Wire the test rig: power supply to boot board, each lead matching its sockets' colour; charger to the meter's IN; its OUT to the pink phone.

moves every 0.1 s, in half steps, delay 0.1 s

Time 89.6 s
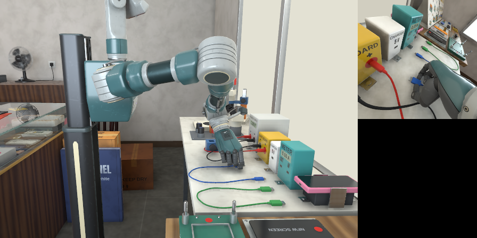C513 R550591457520598503518499402006t518531607i518561608m506544564r490540558l478541552e523500414

Rt501497500i500502499
Rt500494501i499507500m500500502r500500501l501500501
Rt499496500i499506500m500500506r500500503l500500503
Rm500500506r500499504l500499503
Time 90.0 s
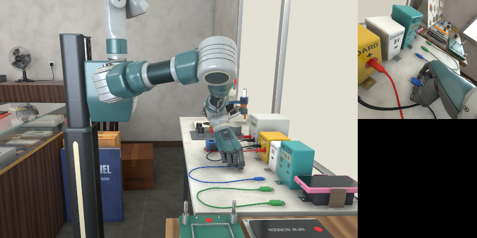C513 R550591457520598503518499402014t518526607i517567608m506543567r490540559l478540553e523500414

Rt499500499m500500506
Rm500500504r500501504l500500502
Rm500500503r500501504l501500502
hold
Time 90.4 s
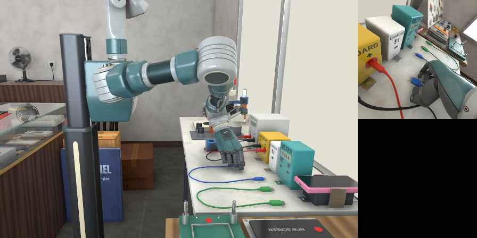C513 R550591457520598503518499402015t517525606i517568608m506543573r490540564l478540556e523500414

Rm500500501l500500502
Rl500500502
R496496502t500503500i500497500l500499502
R492482501t501505500i501495500
R488466497
R491450474499504498500t500499500i500499500
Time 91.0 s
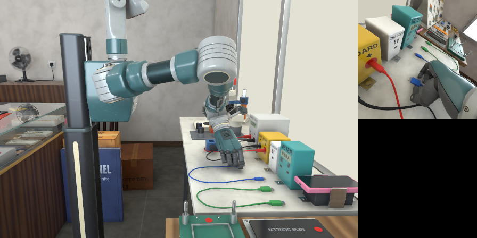C513 R549589457520598503518499402010t517529606i518565608m506543574r490540566l478539559e522498413

R496442447500508500500t500501499i500497499m500500499l500500499
R507446425500512500500t500499500i500499500m500500501l501500500
R512458414500512500500i500498500
R515476410500514500500t500505498i501495498m500500498r500500498l500501499e448494436
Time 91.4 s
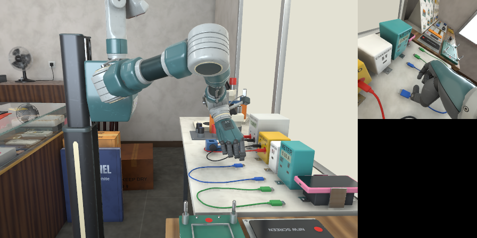C513 R549578445521598502512500401008t518529606i518563607m507543574r491540566l479539559e512493400

R515496408500514500500t500501500i500499500m500501500r499500500l500501500e450504441
R517514410498514501500t500501501i500502501l500500501e456534440
R515526415498512501500e460546443
R512538432499510498500r500500501e470552456
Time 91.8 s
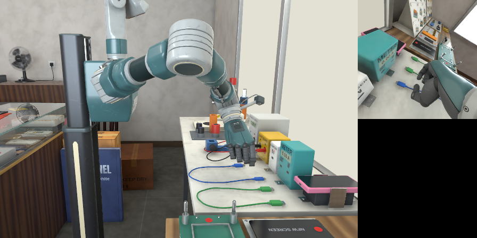C513 R553578426520598500502500400007t518531606i518562608m507544574r490540565l479539559e502498387

R507542456e481546471
R503536477
R501524488
R500512496
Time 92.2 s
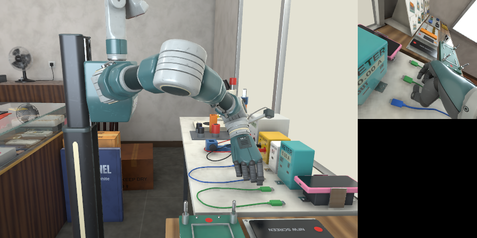C513 R554586417521598500499500400008t518531607i518563608m507544574r490540566l479539560e500505384

hold
hold
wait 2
R498500501498498501500
R497504499499494503500
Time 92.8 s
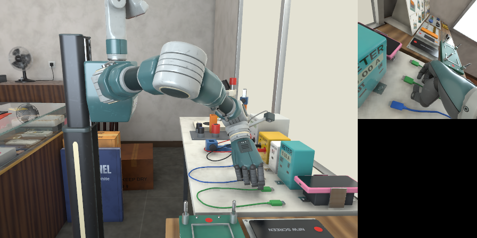C513 R555587416521598499499500400008t518531607i518563608m507544574r490540566l479539560e500505384

R497508497499492503500e491514489
R497510497e490520487
R497510499e494518492
R498508501
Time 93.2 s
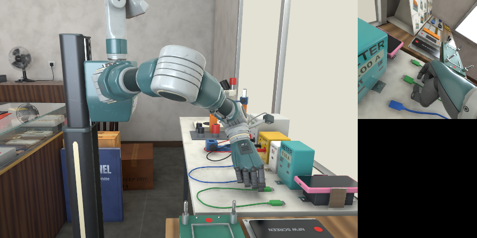C513 R554589415519598500503499400008t518531607i518563608m507544574r490540566l479539560e499508382

R498508501
R496508502
R497508503
R499508503
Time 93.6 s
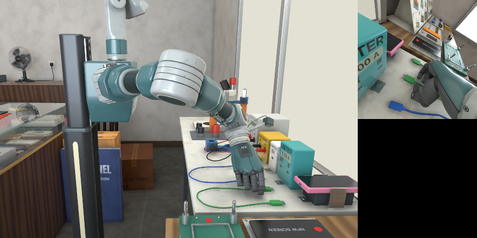C513 R554591415520598500503499400008t518531607i518563608m507544574r490540566l479539560e499509383

R498498501
R498498501
hold
hold
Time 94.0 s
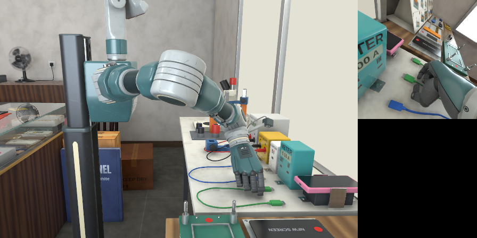C513 R554591415520598500503499400007t518531606i518563608m507544574r490540566l479539560e499509383

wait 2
Rt500501500i500499500
R501500502t500502500
R503500501t501506497i501494497m500500499r500500499l500500499
R503500501t501510495i502490495m500500497r500500497l501500497
Rt501507497i501493497
Rt500506498i500495498m500500497r500500497l501501497
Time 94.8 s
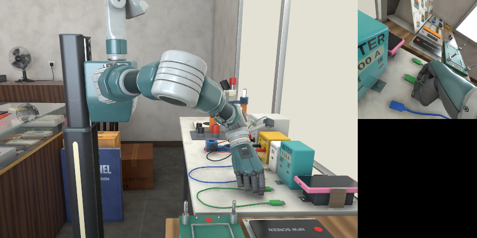C513 R555592415519598500503499400000t518538603i519556605m507544572r490540564l479539558e500509383

Rt500505499i500496499m500500497r500500497l501500497
Rt500506498i501494498m500500497
Rt500507497i501493497m500500497r500500497l500500498
R497488503t501508496i502491496m500500497r500501497l500500498
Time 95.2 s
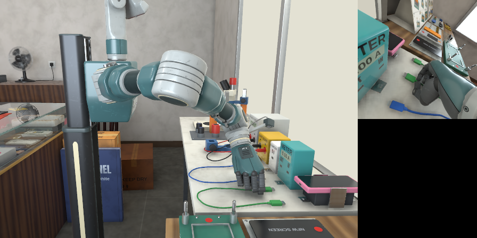C513 R555592415520598500503499400000t518540605i519555606m507544568r490540561l479539555e500509383

R497476508t501509495m500500497l500500498
R490452526500500496500t501510495i502490495m500500497r500501497l500501498
R481434547501498493500t501511495m500500497
R475434568499498487500t502511494i500490495r500501498l500501499
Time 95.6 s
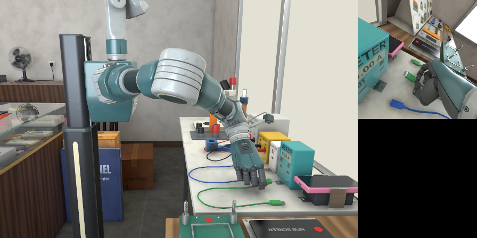C513 R554585419521598500503499400000t518540605i522554606m507544565r490541558l479540552e499506383

R471450583500500485500t502513492i499489493m500501498l500501499
R467472593501500482500t503515491i500487492r500501499e544486542
R465490594501500482500t504513492i503488493r499502499e553490556
R469502583501498482500t503510494i502490495m500500501r499501500
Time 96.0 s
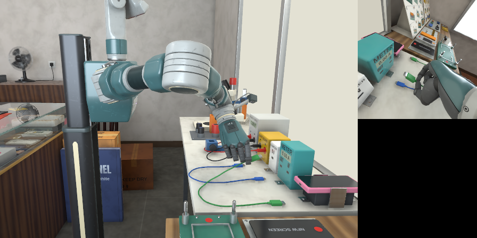C513 R548576435533595500504499400000t516541606i519554607m507545563r490542556l478541551e508503392

R475506568501498487500t503508496i501493497r500500501l500500501
R481506547502500490500t503505498i501496498m500499502
R487506530t503504498i501497498m500499503r500500502l501500502e520494526
R494502516501500497500r500500502l501499502
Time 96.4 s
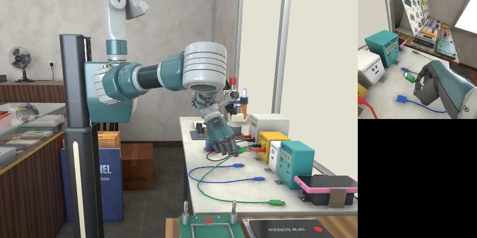C513 R544577448541591501504499400000t516540606i519553607m507544564r490542557l478541552e515504400

Rt502504498m500500503r500499502
R498500501t502505497i500496498
Rm500500501
Rt502506497i501495498m500500499r500501499
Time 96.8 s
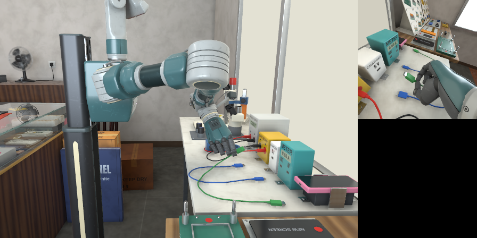C513 R544577449542591501504500400000t516540606i519553607m507544567r490541559l479540554e516503401

Rt502507496i501494497m500500498l500501499
Rr500501498
Rt502508495i501493496m500501498l500501498
R501500502499500503500m500501498r500501498
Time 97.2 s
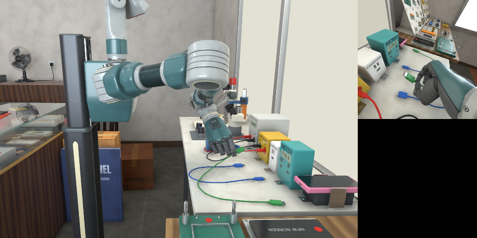C513 R544577449542591501504500400000t516540606i519553607m507544565r490542558l478541553e516503401

R514502503491500515500
R532504503485500531500m500500498
R548506505480502544500e527472556
R557508506478504549500e533474571
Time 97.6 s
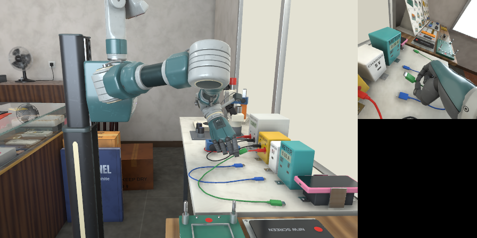C513 R548578449528596495505493400000t516540606i519553607m507545563r490543556l478541552e519501408

R555508506480506544500t503509495e533494571
R545510504483506536500t503510494i502492495
R533508501490504522500
R525504502496502511500l500501499
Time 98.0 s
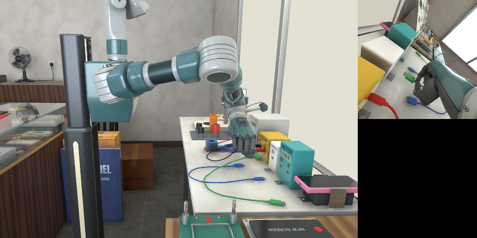C513 R558581449498598481505481402000t517540606i521553607m507545563r490543556l478541552e525501420

R513502501
Rt501510494i498492495
R499500503499498498500i498491495
Rt501511493
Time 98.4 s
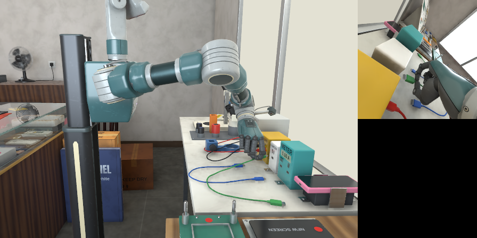C513 R561581449495598480505480402000t518541606i524553608m507545563r490543556l478542551e526501421

Ri498491494
R498498501t504511494
Rt504509495i501492495m500500501l501499501
hold
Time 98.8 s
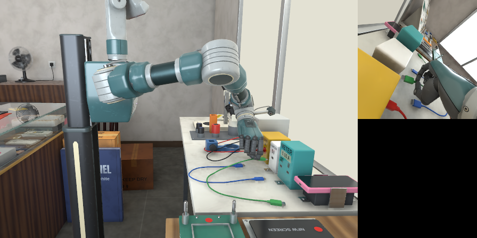C513 R561581449495598480505480402000t516541606i521553608m507545562r490543556l478542551e526501421

Rt503510494i500491494r499499501
R496498502500502500500t504508495i502492495m500500501
R495498502501510497500t504506497i501495497m500500502r500499501l500500501
R493498503503520492500i499494497e502498504
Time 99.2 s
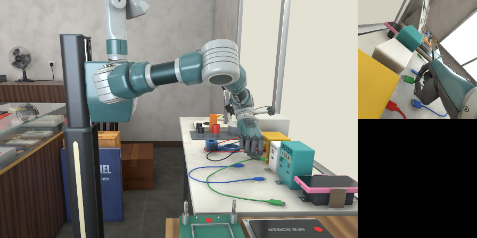C513 R561581449495598480504480402000t516541607i521553608m507545564r490542557l478541552e526501421

R492498501503528488500t502507496i499494496e501484513
R492496501501528488500t503508496i500493496e500486511
R495496502501520493500m500500499r500501499
Rt504507496
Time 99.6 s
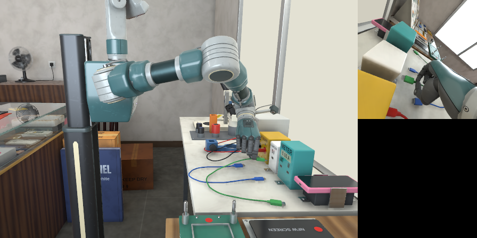C513 R559581449499598482485482403000t515541607i519553608m507545565r490542558l478541552e526499422

Rt504508496
Rt504509495
Ri502492495
Rt504510494
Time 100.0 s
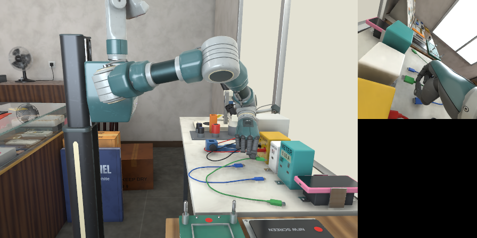C513 R559581449499598482483482403000t515541607i519553608m507545564r490543557l478541552e526499422

Rt504509495
R504498500503498497500t503510494
R512498501505496491500i499491494
R515498500507494490500t502511493
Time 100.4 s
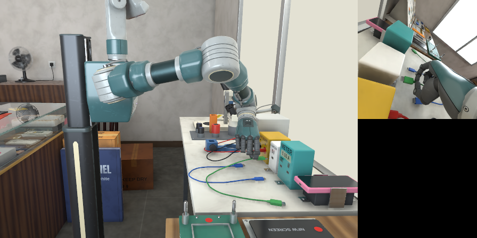C513 R560581449501599484484484403000t517541607i522553608m507545564r490543557l478541552e525499421

R512498501506494493500t503512493i500490493l500500499
R507498501i502489493m500500499
R503498501501498497500t504510494i502491494
Rr499500499
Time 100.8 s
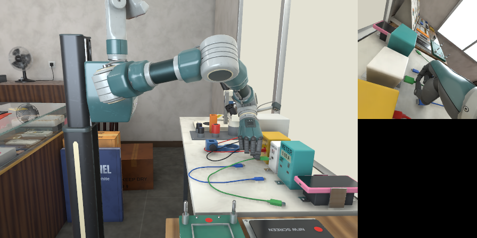C513 R563581449505599487486488402000t515541607i519553608m507545564r490543557l478541552e525499420

hold
Ri502491495
Ri502491494
Rt504511494i502490494
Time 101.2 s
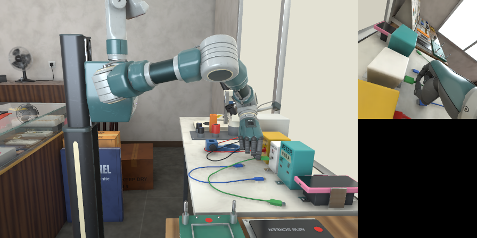C513 R563581449506599487486488402000t515541607i519553608m507545563r489543556l478541551e525499420

R499500503502500499500t504509495i502492495
R501502502503500497500t503505497i501495497m500500502r500500502l501500501
R501500502503500497500m500499503r500499503l501499502
R503500501t503506496m500499503l501499503
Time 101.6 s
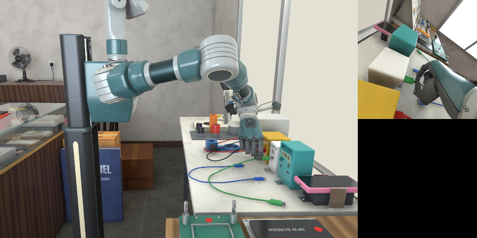C513 R564581449507599489486490401000t515541607i519553608m507544565r489542558l478541552e524499419

R505498502t504507496i501494496
R508498503t504508496
R510498502t504509495i502493495
R512498501i501492495l500500499
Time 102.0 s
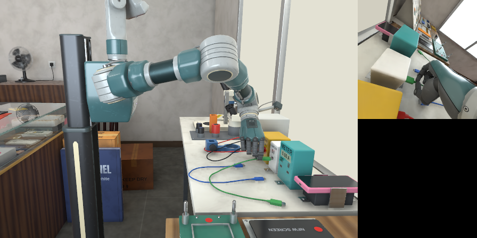C513 R565581449507599489486490401000t515541607i520553608m507544567r490542559l478540554e525499420

R512498501
Rt505510495i500491495
Rt506510494i502491494
Rt506511494i502490494
